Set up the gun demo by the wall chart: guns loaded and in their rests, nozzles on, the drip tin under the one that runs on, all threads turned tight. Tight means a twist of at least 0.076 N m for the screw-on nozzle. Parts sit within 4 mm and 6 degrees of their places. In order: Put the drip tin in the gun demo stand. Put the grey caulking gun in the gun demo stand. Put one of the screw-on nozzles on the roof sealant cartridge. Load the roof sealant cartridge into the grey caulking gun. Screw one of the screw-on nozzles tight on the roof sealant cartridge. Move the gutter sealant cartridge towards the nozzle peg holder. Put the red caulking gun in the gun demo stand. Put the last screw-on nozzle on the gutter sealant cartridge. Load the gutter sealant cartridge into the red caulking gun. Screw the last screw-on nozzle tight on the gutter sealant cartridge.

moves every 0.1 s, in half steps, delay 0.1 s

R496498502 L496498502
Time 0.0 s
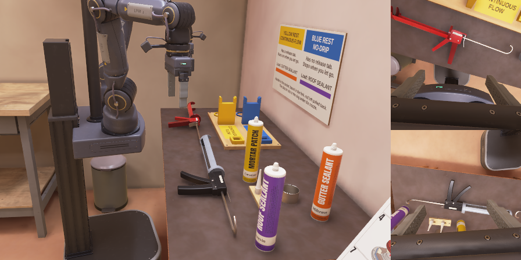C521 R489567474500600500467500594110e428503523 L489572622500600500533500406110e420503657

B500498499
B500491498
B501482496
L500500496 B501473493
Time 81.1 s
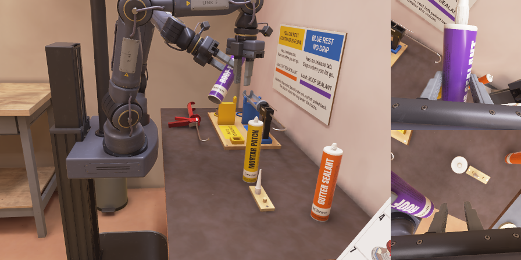C521 R537556490500600499565499424030e459503482 L533550519586550492523448418048e452502592

hold
hold
hold
hold
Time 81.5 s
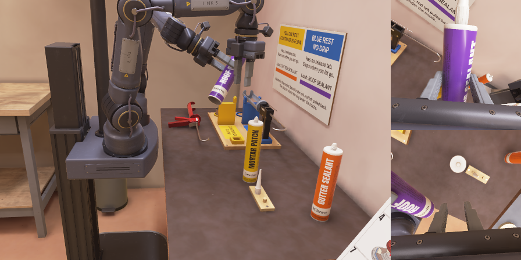C521 R537556489500600500565500424030e459503482 L533550518586550493523448418048e452502592

hold
hold
R506504490500500500540 L502498513499496503500
R516512478501500497540 L509502522499492507500
R529520465504498491540 L522512534497486513500
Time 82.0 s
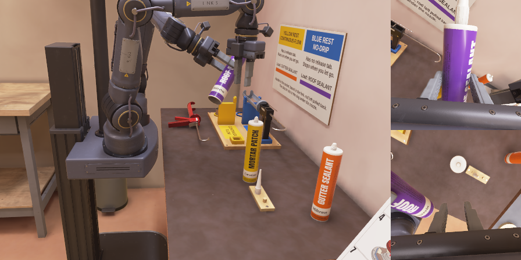C521 R538557488500600500565500424030e460503482 L533550519586551493524448418048e452502592

R536524457510496484540 L530520541496480515500
R539526449514496475540 L537526555496476518500
R538528447518496469532 L542528566495474521500
R535526449520496468500 L544526574493472521500
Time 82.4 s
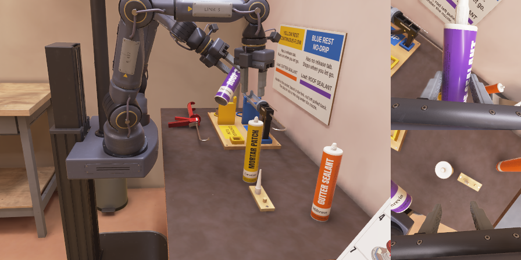C521 R547563478513599508566497425065e460504479 L541556529578562505543451425048e457503593

R532524452521496467500 L543522581493472521500
R528522459522498469500 L541518585492474520500
R523522461522500469500 L539516590491474518500
R520520463522502469500 L537514591489474519500
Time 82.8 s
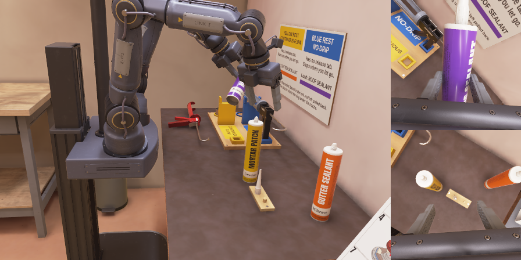C521 R553568469532592522567494426076e459504476 L549560544567573514563455436048e462505596

R518518464522504469500 L534512595489474519500
R515518468520506470500 L532512594491476518500
R512518471521506471500 L531510596490476516500e522510522
R511518472523508470500 L532510598488476517500e523512524
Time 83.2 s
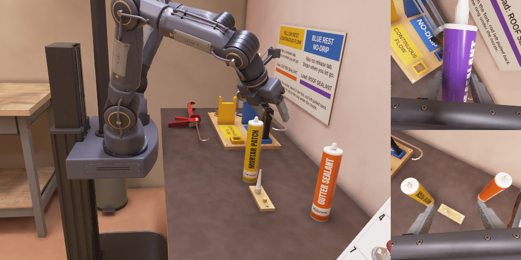C521 R558573461552578535564492423076e459505474 L557564563553583519579461453048e467507603

R510520475523512470500 L530510599488476517500e527516527
R509522478521514471500 L526512601488478517500e531518529
R507522479521516471500 L523512598488478517500e530520528
R505524479521518471500 L524512600487478518500e534524528
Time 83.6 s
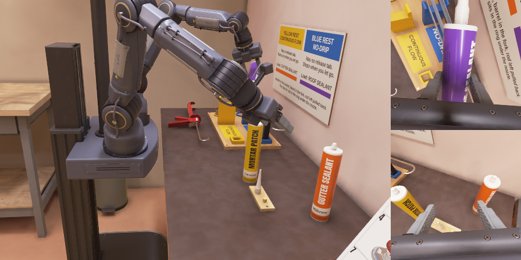C521 R560577455569559541556493417076e462507471 L564567583538591520590469470048e472510608

R505526484520520472500 L523516598486478516500
R506528486516522474500 L521518599486480516500e543538541
R507532487517524476500 L518522598487480518500e549548549
R508536489514524475500 L517526597487480518500e554558553
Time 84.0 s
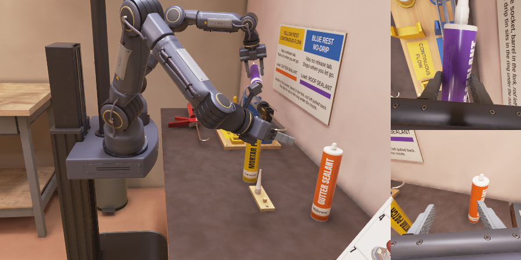C521 R562584451585538537542495409076e466510467 L569571604523596514597479488048e480516616

R509538491512526476500 L516532590486480516500e551562548
R512542492511528477500 L511536580488482515500e548562536
R514546493509530478500 L507538563488484513500e542558530
R520554495504532478500 L503540546490486512500e533550521
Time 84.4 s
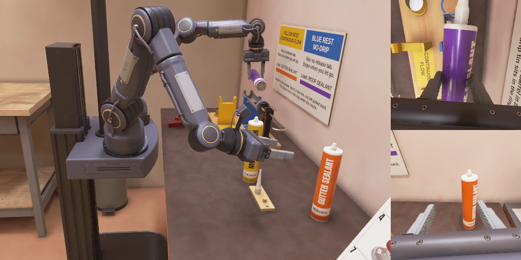C521 R565594449596518521521499402076e477518462 L573580625507600505600493505048e492531628

R526556494503532479500 L501536529491490509500e526538512
R531558495502528481500 L497528513494494505500e519522506
R534552496501522484500 L497518504497496504500
R536542500499516489500 L496506500
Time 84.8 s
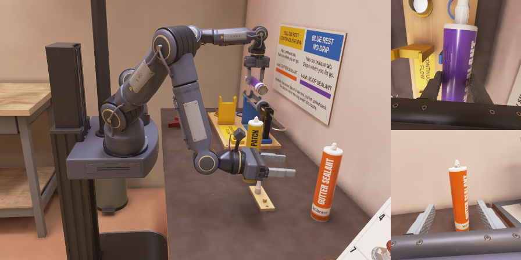C521 R570604448600505502502500400076e489527459 L574587630501600500599499512048e495536630

R534532501
R527518500499504498500
R518510500
R507504501
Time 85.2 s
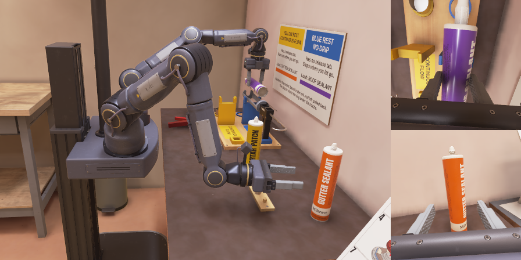C521 R577612448600500495495500400076e498537458 L574588630500600500599500513048e495537630

hold
R498498501
R498498501
L498498501
L497502499
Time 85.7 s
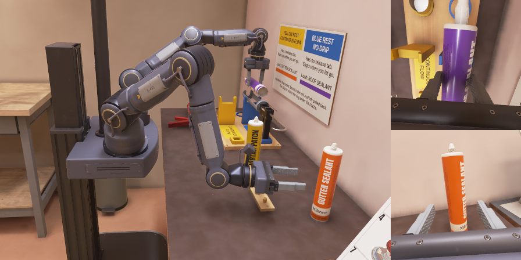C521 R579613448600500494494500400076e498538458 L573588630500600500599500513048e495537630

L497504499498500501500
L496506500
L496508500
L497508499
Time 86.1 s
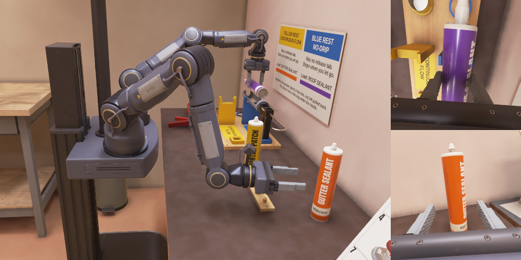C521 R579613448600500494494500400076e498538458 L574591630500600499599500513048e495537631

L497506499
L497506499
L496506500
L496506500
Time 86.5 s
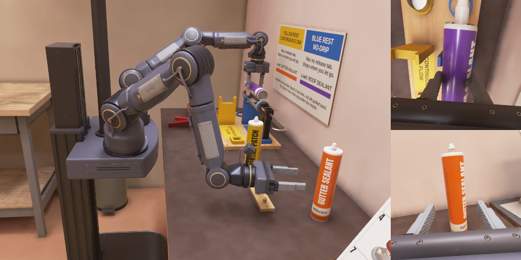C521 R579613448600500494494500400076e498538458 L574593630500600499599500513048e495537631

L496506500
L497508499e505510509
L498508501e504512512
L498508501e504512507
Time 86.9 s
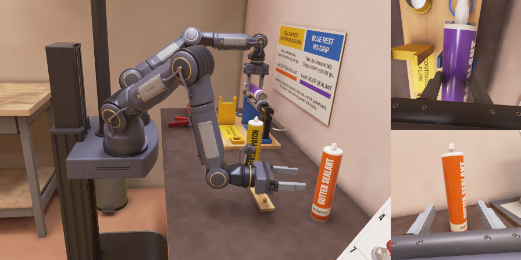C521 R579613448600500494494500400076e498538458 L574595630500600499599500513048e495538632

L496506502e503506501
L496506500500502500500
L496506500
L498506501
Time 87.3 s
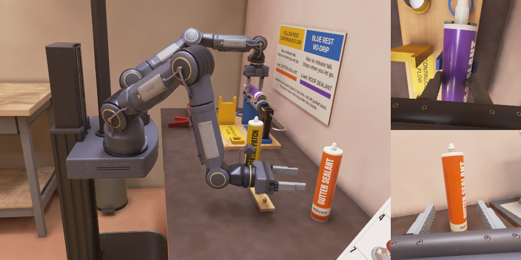C521 R579613448600500494494500400076e498538458 L573597630500600499599501512048e495539633

L498506501
L496506502
L496506502
L496506502
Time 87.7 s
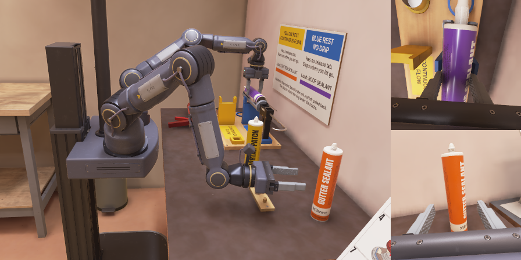C521 R579613448600500494494500400076e498538458 L573600630500600499599501512048e495539634

L496508502
L496508502
L498506501
L497506499
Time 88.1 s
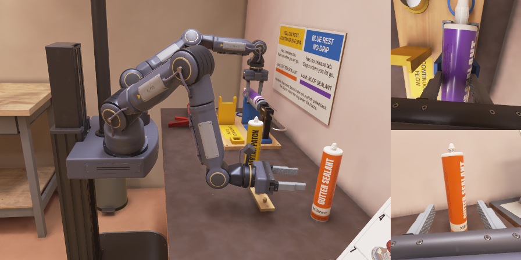C521 R579613448600500494494500400076e498538458 L573602630500600499599501512048e495540635

L497506499
L498496501
hold
hold
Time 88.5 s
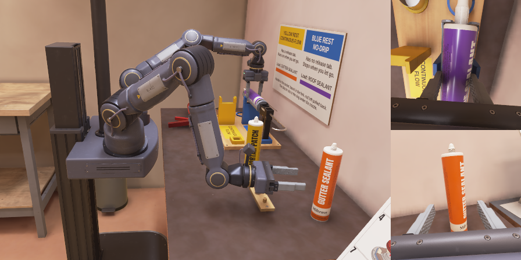C521 R579613448600500494494500400076e499538458 L574603630499600499599501512048e495540635

hold
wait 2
R511498499 L496494500
R526498498 L496496502499500498512
R544498498
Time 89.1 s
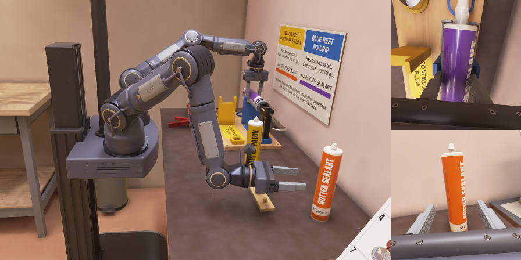C521 R580613448600500494494500400076e499538458 L573603630500600499599501512048e495540635

R554498500 L496494502
R554498500 L497484499
R544498498 L497472499
R535498498 L498460501
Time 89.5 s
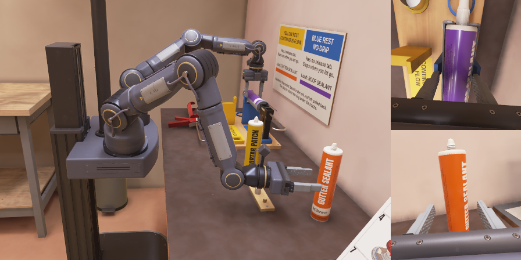C521 R592613447600500495495500400076e503542460 L573601630500600499599500512060e495539635

R526496498 L496452502
R516496501 L496464502
R509498500
hold
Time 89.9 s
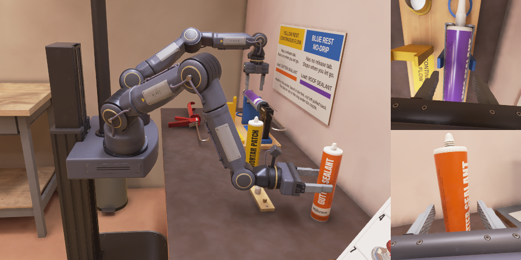C521 R597613447600500494494500400076e504543461 L573593630500600499599500512060e495538633

hold
R498498501500500500466
hold
hold
hold
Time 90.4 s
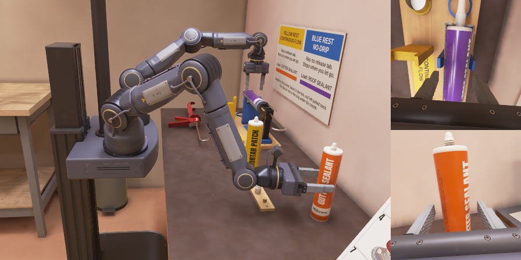C521 R597613447600500494494500400076e504543461 L573593630500600499599500512060e495538633

hold
hold
hold
hold
R495482503500500500492 L483494497500500500473
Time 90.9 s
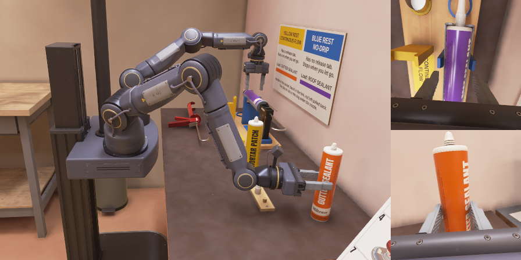C521 R597613447600500494494500400049e504543461 L573593630500600499599500512060e495538633

R491464505500498500500 L470490493502504499500
R479438511496494496500 L461486490502514499500
R466422517490490494500 L460488491504522498500
R449416528487484493500 L457490490504530498500
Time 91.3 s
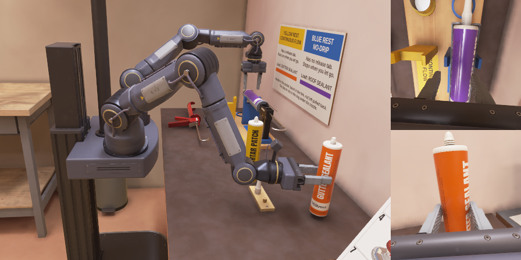C521 R596607448600500496496499400049e501538461 L569592629500600500600500508046e490534635

R436420537486480494500 L453492488504534500500
R425428542484478495500 L452494489504538500500
R420434550484474495500 L452496489505538502500
R416446551485472496500 L453498490504536503500
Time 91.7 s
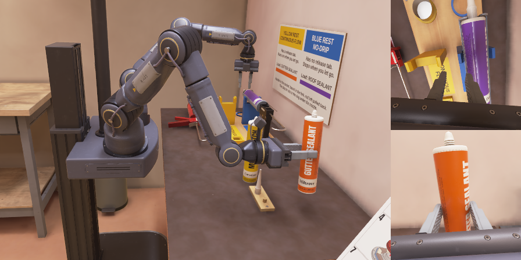C521 R583591455599497510509488401049e488524462 L560590626501600503599499483033e482527638

R413454555485472496500 L453502490503536505500
R410462557486470498500 L451506491501536506500
R409472559489470501500 L449508492502536508500
R405478561493468504500 L447512493503536510500e477486503
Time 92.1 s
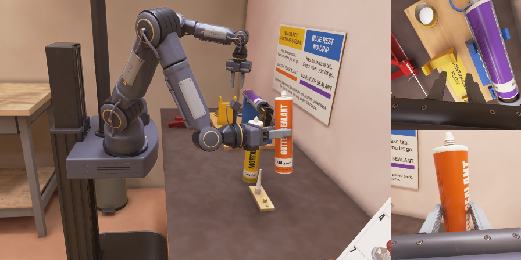C521 R565582466595498530528478407049e474515464 L550591624500600505591503458033e475523641

R408484562494468505500 L448512495501536511500
R406492563496466506500 L446516496497536513500
R409498564499466507500 L446518496497534513500
R409504564502466508500 L445522497496534515500
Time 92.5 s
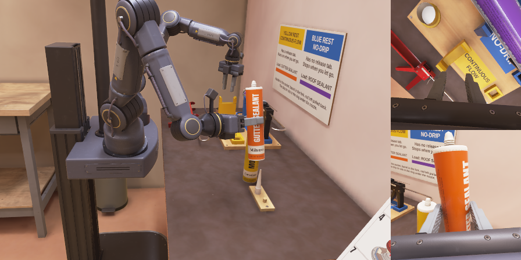C521 R546579478586504550550475417049e462509467 L540594622494600507576509436033e470520642

R414510564503466510500 L443524498495534516500
R417518562505464511500 L443526502492532520500
R421522560510464511500 L443528502492532520500
R426528558512466510500 L443530502489530519500
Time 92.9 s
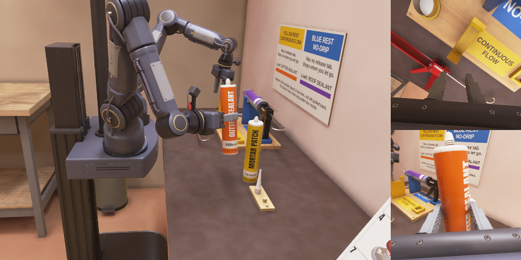C521 R526583493569508572572482434049e457507468 L527600622482598506554515417033e467520645

R430536556514466511500 L441532503488528520500
R437548552516468510500 L440534506486526521500
R445556546516470510500 L443536506483526520500
R456564538515474508500e597564462 L442540509481524521500
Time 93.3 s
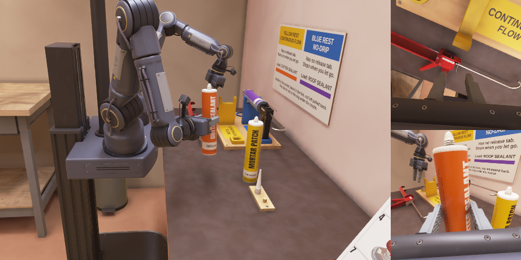C521 R514590502552506585585492449049e465511464 L516606622471596502536513408033e466522648

R467568528513480507500 L440542510479524520500
R482562518 L443542511480520519500
R491552509 L449540510483516515500
R495536503 L457538508488508508500e497526530
